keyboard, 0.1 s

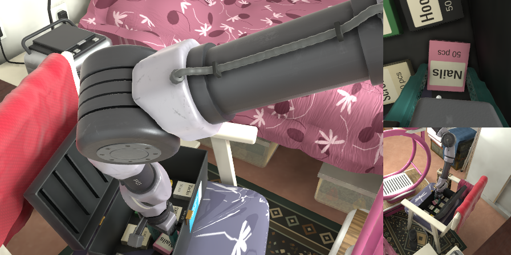R -74 837 543, 11 99 10, 84 -4 -54, 51. Camera 1269, -1 65 76, 100 1 0

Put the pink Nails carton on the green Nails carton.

> r6 x2
